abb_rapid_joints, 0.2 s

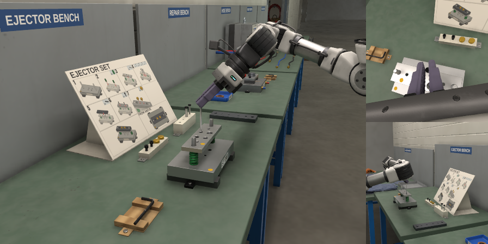R joints 17 106 -78 126 -115 78 77, 615 377 191, 56 44 -70, 61 -79 0, 9. Torso joints 611. Base. Camera 158 1130 435, 54 -78 -32, -83 -56 -2
MoveAbsJ [17.5,105.6,-78.2,125.6,-114.6,77.5,76.9], vmax, fine, tool0;
g_MoveTo 8.5;
Set_torso [610.8];
Set_base [0.0,0.0,0.0];

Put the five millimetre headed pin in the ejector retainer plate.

MoveAbsJ [17.2,105.7,-78.9,125.8,-115.3,77.7,77.2], vmax, fine, tool0;
g_MoveTo 0.5;
Set_base [0.0,0.2,0.0];
